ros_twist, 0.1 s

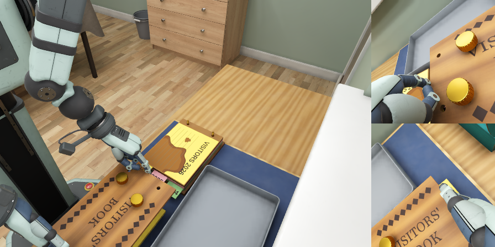R 431 -66 155, 24 89 -38, 37 -45 -82, 25, tips 47 87 62, 22 121 81, 4 128 86, -15 122 82. L 389 95 85, -1 -7 -100, -87 -49 4, 0, tips 27 -66 80, 25 -92 102, 4 -34 54, -8 -31 49. Base. Camera 717 -154 595, -40 61 -68, 84 55 1

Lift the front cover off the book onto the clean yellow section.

right_twist: {linear: {x: -0.002, y: -0.054, z: -0.110}, angular: {x: 0.00, y: 0.00, z: 0.00}}
right_gripper: {position: 0.011}
right_thumb: {thumb_x: 0.000, thumb_y: 0.000, thumb_z: 0.000}
right_index: {index_x: 0.000, index_y: 0.000, index_z: 0.000}
right_middle: {middle_x: 0.000, middle_y: 0.000, middle_z: 0.000}
right_ring: {ring_x: 0.000, ring_y: 0.000, ring_z: 0.000}
left_twist: {linear: {x: -0.003, y: -0.054, z: -0.115}, angular: {x: 0.00, y: 0.00, z: 0.00}}
left_gripper: {position: 0.000}
left_thumb: {thumb_x: 0.000, thumb_y: 0.000, thumb_z: 0.000}
left_index: {index_x: 0.000, index_y: 0.000, index_z: 0.000}
left_middle: {middle_x: 0.000, middle_y: 0.000, middle_z: 0.000}
left_ring: {ring_x: 0.000, ring_y: 0.000, ring_z: 0.000}
cmd_vel: {linear: {x: 0.000, y: 0.000}, angular: {z: 0.00}}
